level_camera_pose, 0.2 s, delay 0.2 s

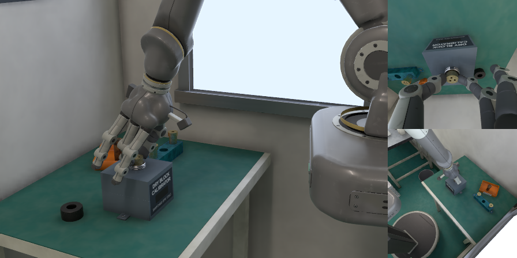R -135 397 952, -29 94 20, -57 0 -82, 23, tips 0 -25 175, 30 94 177, 0 21 178, -30 95 176. Camera 1377, -1 33 94, 100 2 0
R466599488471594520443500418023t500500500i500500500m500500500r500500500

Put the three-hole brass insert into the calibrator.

R466600488471594520444500417008t500527488m500459478
